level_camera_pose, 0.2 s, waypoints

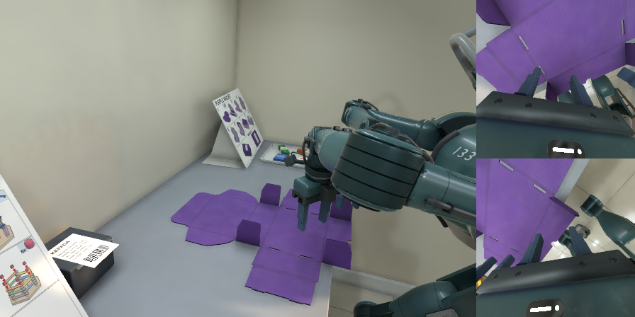R 324 402 770, -17 99 -2, 90 16 42, 52. L 201 397 662, 3 100 9, 86 -7 50, 57. Base. Camera 480, 2 35 94, 100 -5 0
R581601443483599498590516542052 L550599416503600509586493550057 B500500500

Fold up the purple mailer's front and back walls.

R581601439478598502597521509056 L546603419503599514597494523075
